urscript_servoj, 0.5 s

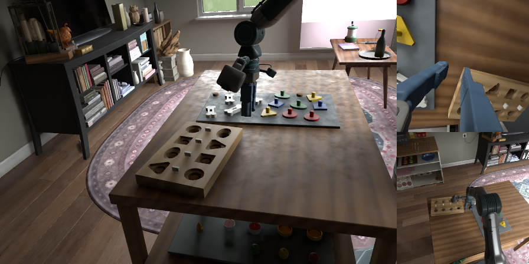R joints 5 41 92 12 47 -7, 633 -15 84, 2 15 -99, 10 98 15, 31. Torso joints 153. Base. Camera 483 920 529, 29 -83 -47, -96 -28 -8
servoj([0.0875, 0.7159, 1.6092, 0.2074, 0.8165, -0.1281])
rq_move(166)
set_torso([0.153])
set_base([0.000, 0.000, 0.0000])

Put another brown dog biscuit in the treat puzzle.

servoj([0.2968, 0.6451, 1.7484, 0.2028, 0.7633, -0.1922])
